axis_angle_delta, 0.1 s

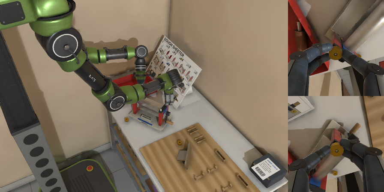R 607 -154 150, -1 -1 -100, -39 -92 2, 17, tips 0 -18 145, 12 15 146, -12 17 146. L 532 4 151, 1 1 -100, -53 -85 -1, 17, tips 0 19 144, 12 -15 145, -12 -17 145. Base. Camera -94 -996 1223, 39 61 -69, 84 -55 0

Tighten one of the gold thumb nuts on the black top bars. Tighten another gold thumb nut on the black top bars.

right position: -0.1 0.1 0.1; rotation: 0.01 -0.02 -1.00 31.8; gripper: 0.2; thumb: 0.0 0.8 -0.3; index: 0.0 -0.5 -0.1; middle: 0.0 -0.7 -0.2
left position: -0.1 0.1 0.0; rotation: 0.00 0.02 -1.00 31.8; gripper: 0.3; thumb: 0.0 -0.7 -0.3; index: 0.0 0.3 -0.1; middle: 0.0 0.5 -0.2
base: 0.0 0.0 0.0
